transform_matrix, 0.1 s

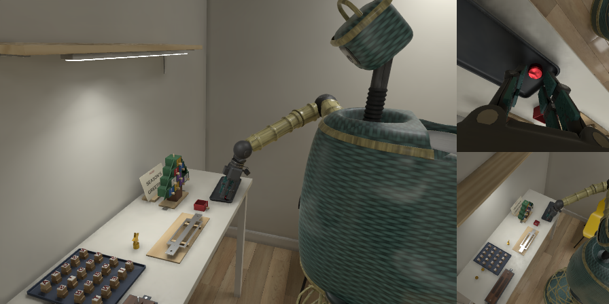R 595 -365 39, 27 15 -95, -51 86 -1, 34. Base. Camera 106 846 722, 35 -87 -34, -92 -38 3
matrix: -0.818 -0.506 0.275 0.595 -0.483 0.863 0.151 -0.365 -0.313 -0.009 -0.950 0.039; gripper: 0.034
base: 0.000 0.000 0.000

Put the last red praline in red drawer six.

matrix: -0.818 -0.507 0.271 0.595 -0.484 0.862 0.153 -0.364 -0.312 -0.006 -0.950 0.035
